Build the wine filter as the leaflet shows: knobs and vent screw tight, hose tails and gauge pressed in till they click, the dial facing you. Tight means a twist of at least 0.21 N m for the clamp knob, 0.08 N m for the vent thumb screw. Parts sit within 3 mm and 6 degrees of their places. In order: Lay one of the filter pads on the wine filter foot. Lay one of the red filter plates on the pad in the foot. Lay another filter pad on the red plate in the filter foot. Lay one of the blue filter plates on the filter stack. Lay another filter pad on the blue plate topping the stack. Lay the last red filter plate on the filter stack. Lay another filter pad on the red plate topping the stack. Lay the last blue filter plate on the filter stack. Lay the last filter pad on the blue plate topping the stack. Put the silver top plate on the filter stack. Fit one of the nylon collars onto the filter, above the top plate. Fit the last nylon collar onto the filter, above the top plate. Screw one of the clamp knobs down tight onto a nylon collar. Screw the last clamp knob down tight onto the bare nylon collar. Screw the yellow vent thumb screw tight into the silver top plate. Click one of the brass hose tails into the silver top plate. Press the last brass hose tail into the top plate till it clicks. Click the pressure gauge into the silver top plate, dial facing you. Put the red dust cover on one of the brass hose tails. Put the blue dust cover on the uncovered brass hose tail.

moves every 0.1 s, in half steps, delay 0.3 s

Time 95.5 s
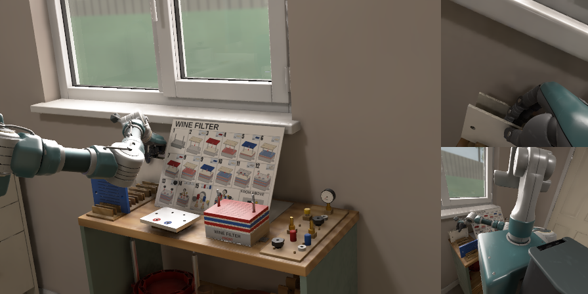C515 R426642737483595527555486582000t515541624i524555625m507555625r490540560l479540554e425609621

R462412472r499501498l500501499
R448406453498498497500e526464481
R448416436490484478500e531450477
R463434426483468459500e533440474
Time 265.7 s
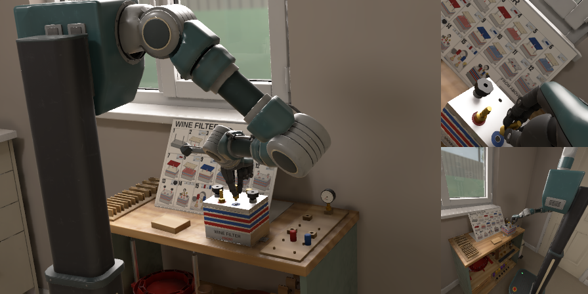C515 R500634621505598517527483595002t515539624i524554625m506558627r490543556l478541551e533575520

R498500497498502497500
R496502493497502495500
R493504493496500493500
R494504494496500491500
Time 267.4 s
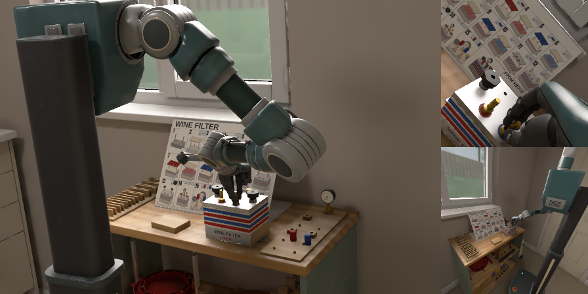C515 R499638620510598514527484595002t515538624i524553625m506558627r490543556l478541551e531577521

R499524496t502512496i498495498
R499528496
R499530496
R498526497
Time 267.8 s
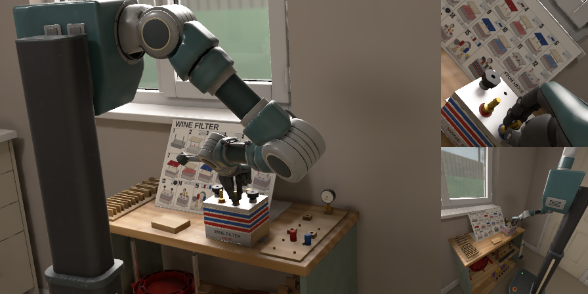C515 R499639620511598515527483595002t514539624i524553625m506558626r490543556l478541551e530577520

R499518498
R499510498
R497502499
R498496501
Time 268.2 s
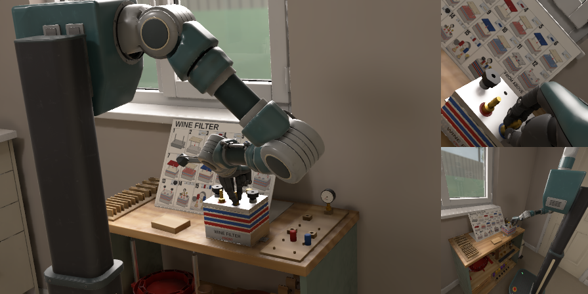C515 R499639620511598516527482595001t514540623i524554625m507558627r490543556l478541551e530577520

R498494501
Rt501510497m499491496
R497496499t502511496
Rt502512496m499491495
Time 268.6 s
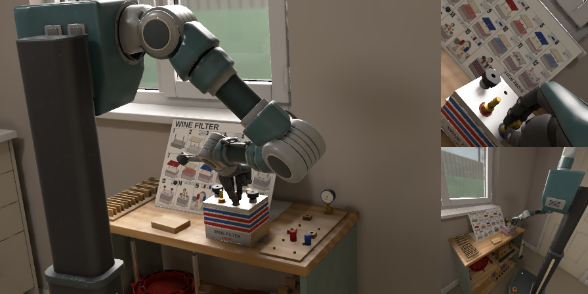C515 R499639620510598514527484595002t515540623i524554625m507558627r490543556l478541551e530577520

Rt502509497i499496498m500493496
Rt501503499i500499499m500498499
R497494499t500499500i500501500m500501500
Rt500498500i500501500m500501500
R497494499t500498500i500502500m500502500
R499496498t500498500i500503500m500503500
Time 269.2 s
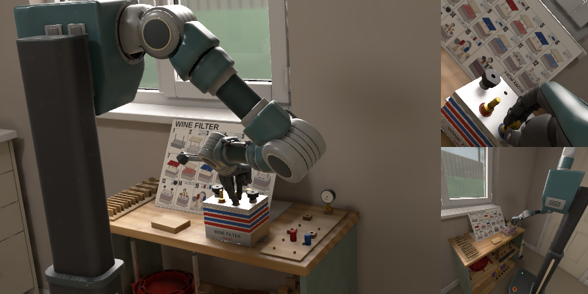C515 R499638620510598514527484595003t514539624i524555625m506558627r490543556l478541551e530577520

R499494498t500495500i500507500m500507499r500499501l500499501
R497476499t501490500i500511500m500509499r500499502l501498503
R504458499498502501500r500498506l501498505
R540456507497506502500m500503499r500499504
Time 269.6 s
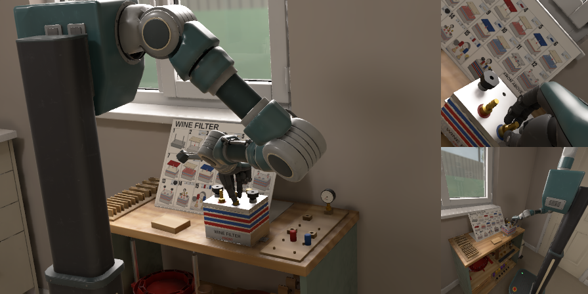C515 R499637620510598514527484595009t514536624i524558625m506561627r490543556l478541551e531577520

R582466515496510505500r500499507e549446509
R611480530494512506500l500500502
R621494542493512507500r500499503
R620512555494512506500r500500501l500500502
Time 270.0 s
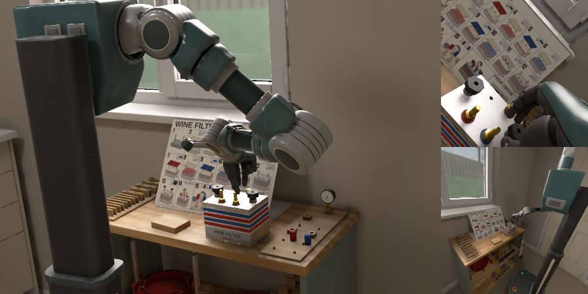C515 R505630621510599512530485594026t515527624i524568625m506569625r490541561l479539556e534574521

R614524564496512505500r500500501
R607536568493512504500l501500502
R604542571493510504500
R601548570496510505500m500499500
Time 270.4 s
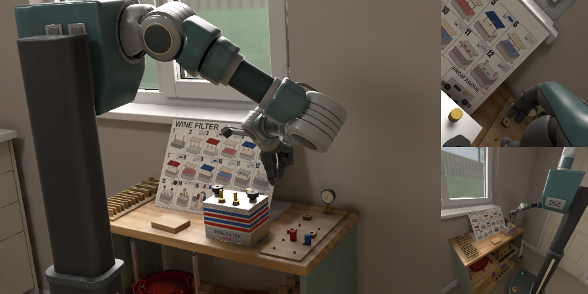C515 R531631631506600507539491592027t515526624i524568625m506568625r490540565l478539558e542565526

R598548569496510505500
R588542562495510503500
R573534550497510502500
R545534528498506501500
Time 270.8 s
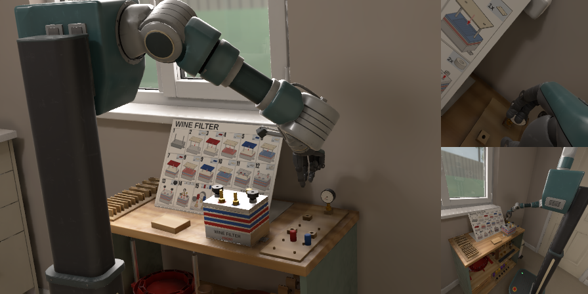C515 R554640646501600502546497588027t515526624i524568625m506568625r490540566l479539559e541569541

R518530510497504499500
R502518499
R497506499
hold
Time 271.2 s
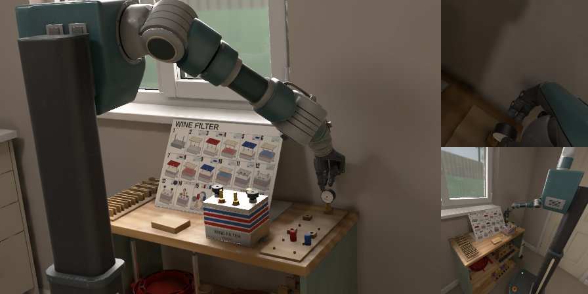C515 R568647656499600500552501586027t515526624i524568625m506568625r490540566l479539559e537570558

hold
hold
hold
R494498499
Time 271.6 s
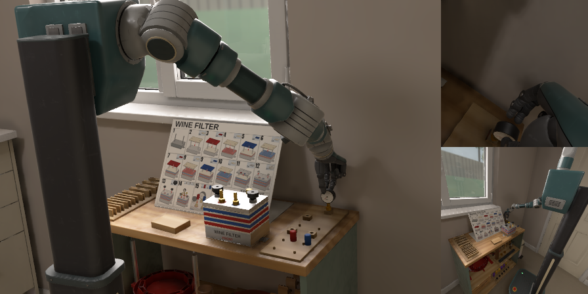C515 R569649656500600499552501585027t515526624i524568625m506568625r490540566l479539559e536571560

hold
hold
R496496498
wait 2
R498504497502500499500
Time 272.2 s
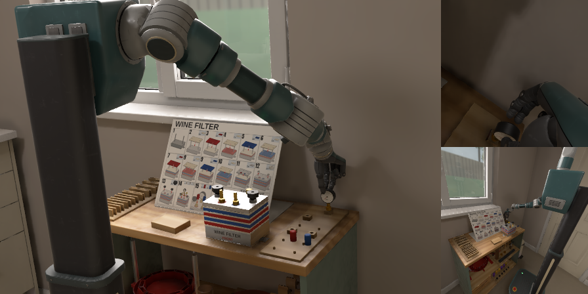C515 R568649656500600499552501585027t515526624i524568625m506568625r490540566l479539559e536571560

R501510494
R501514494503500501500
R502518496
R501520497
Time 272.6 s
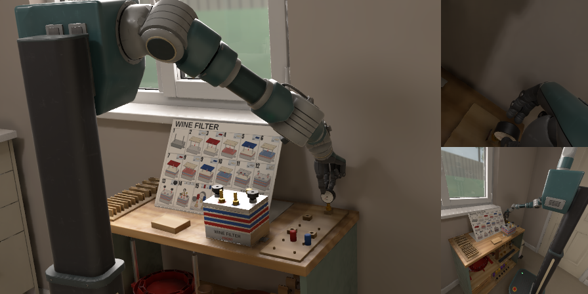C515 R568650656500600500552500585027t515526624i524568625m506568625r490540566l479539559e536571560

R497516499
R496512498
R496508498
R496504498
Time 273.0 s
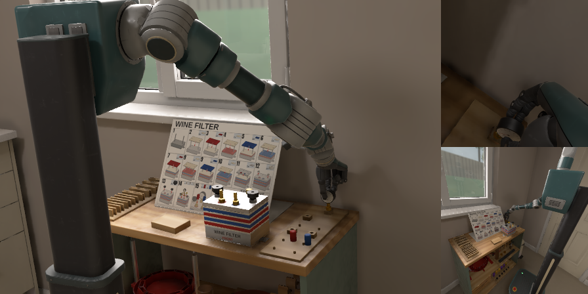C515 R569654655499600501552500585027t515526624i524568625m506568625r490540566l479539559e535572561

hold
hold
Rt500501500i500498500m500498500
R496498498500498500500t500507500i500493500m500495500
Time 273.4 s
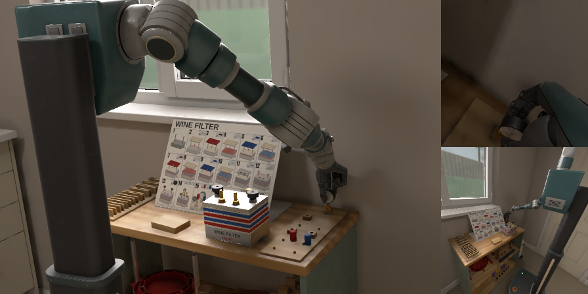C515 R569656655500600501552500585027t515526624i524568625m506568625r490540566l479539559e534573562

Rt500509500i500491500
R499498498t500503500i500496500m500495500
Rt500497500i499500500m500495500
R496498498500502500500t501507498i499496499m500496499r500500499
R496498498t503527490i498487496m499490495r500500497l500500498
Rt505541480i497480492m499484491
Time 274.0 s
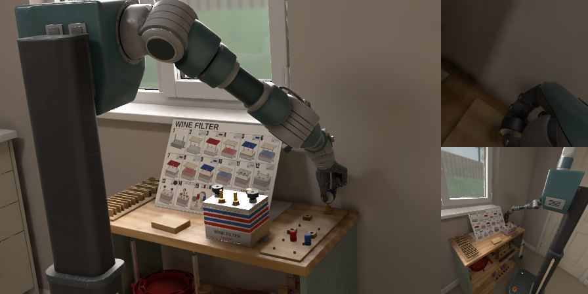C515 R569656655499600501551500586016t515532624i524562625m506563625r490540566l479539559e534573562

Rt506542476i496478490m499481489r500500497l501500497
Rt506542477i496476490m499479489r500500497
Ri498476489r500500497l501501498
Rt505540477i500475489m498480489r500500497l500501498
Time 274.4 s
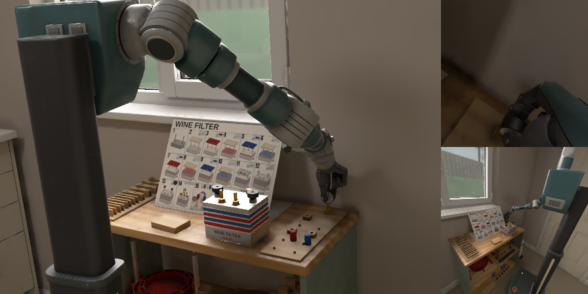C515 R569656655499600501552500585012t515534623i524561625m506561625r490540564l479539558e534573562

Rt503539478m504484491r500500497l500500498
R498496497t500537480i500475489m503486492l500500498
Rt499534483i495482492m498485492r500501497l500501498
Rt500528488i497485494m498487494l500501498
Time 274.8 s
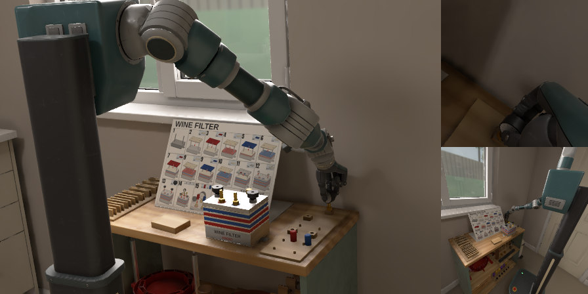C515 R569656655499600501552500585010t519535624i520562626m502558624r490540561l479540555e534573562

Rt501526489m500488495
Rt501525490i498485495r500501499l500501499
R497488499t501523491i498487495m499488495
R497472499r500501499e513488494
